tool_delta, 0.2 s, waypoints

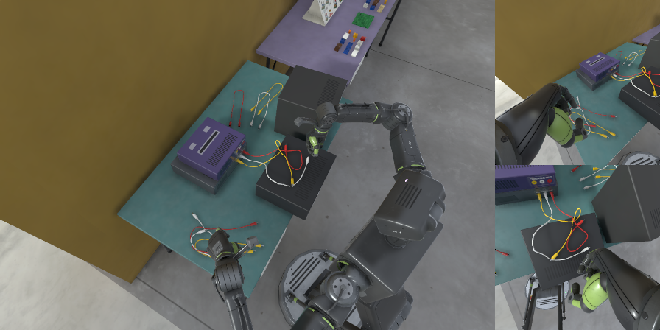R 270 1061 676, 4 78 -62, -11 63 77, 11, tips 18 28 106, 18 65 107, 7 43 74, -10 40 66, -21 39 60. L -54 973 286, 30 91 30, 70 1 -71, 11, tips 18 -28 106, 17 -66 108, 7 -43 74, -10 -40 66, -21 -40 59. Base. Camera 1391, 0 86 51, 100 0 0

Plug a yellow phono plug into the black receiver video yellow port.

R482491506501494492501t500500500i500500500m500500500r500500500l500500499 L500501500500500500501t500500500i500500500m500500500l500500500 B500500500
